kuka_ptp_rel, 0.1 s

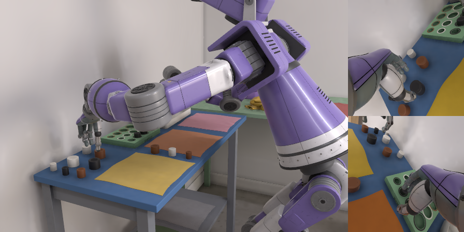R joints 67 19 -42 105 35 -83 12, 529 -2 83, 1 0 -100, 78 62 1, 41, tips 15 19 125, 24 75 126, 6 75 126, -10 40 66. L joints 82 67 -61 99 70 -52 10, 553 302 87, 0 0 -100, -93 37 0, 55, tips 15 -12 124, 24 -82 125, 6 -82 125, -10 -40 66. Torso joints 412. Base. Camera -226 1071 484, 49 -83 -27, -86 -50 -2

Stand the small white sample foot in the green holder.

R: PTP_REL {A1 -1.21, A2 -0.46, A3 -1.10, A4 3.09, A5 -1.73, A6 -1.62, A7 2.22}
R: GRIP(40.7)
L: GRIP(55.5)
